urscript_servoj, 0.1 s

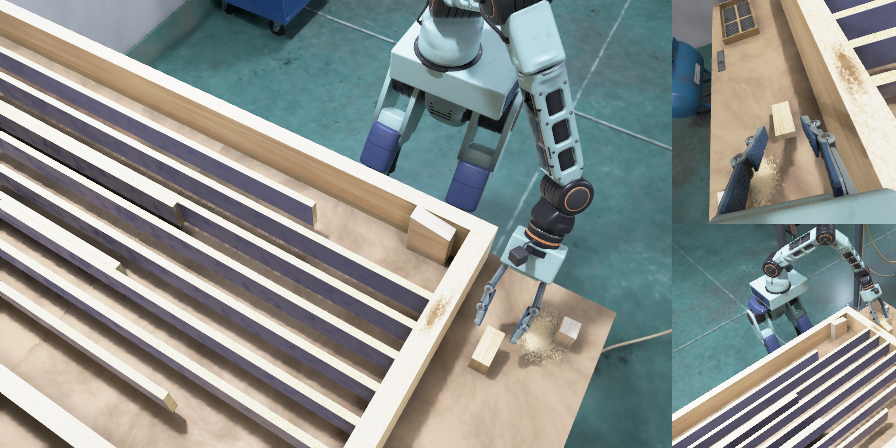R joints -32 49 22 108 84 -39 130, 493 355 91, 57 0 -82, 0 -100 0, 59. Torso joints 341. Camera 1056 359 1146, -47 -30 -83, -52 85 -2
servoj([-0.5612, 0.8508, 0.3798, 1.8845, 1.4678, -0.6885, 2.2675])
rq_move(146)
set_torso([0.341])

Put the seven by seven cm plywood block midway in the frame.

servoj([-0.5594, 0.9051, 0.3581, 1.8480, 1.4102, -0.6727, 2.3026])
rq_move(149)
